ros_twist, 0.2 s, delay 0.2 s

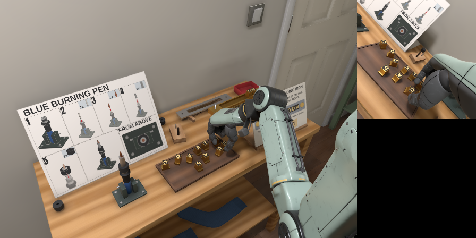R 533 -6 884, 0 0 -100, 85 53 0, 16, tips 19 31 149, 20 81 150, 8 52 89, -14 48 80. Base. Camera -63 294 1532, 75 -19 -63, -26 -96 -2

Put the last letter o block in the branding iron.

twist: {linear: {x: 0.016, y: 0.007, z: -0.040}, angular: {x: 0.00, y: 0.00, z: 0.00}}
gripper: {position: 0.017}
thumb: {thumb_x: 0.000, thumb_y: 0.000, thumb_z: 0.000}
index: {index_x: 0.000, index_y: 0.000, index_z: 0.000}
middle: {middle_x: 0.000, middle_y: 0.000, middle_z: 0.000}
ring: {ring_x: 0.000, ring_y: 0.000, ring_z: 0.000}
cmd_vel: {linear: {x: 0.000, y: 0.000}, angular: {z: 0.00}}
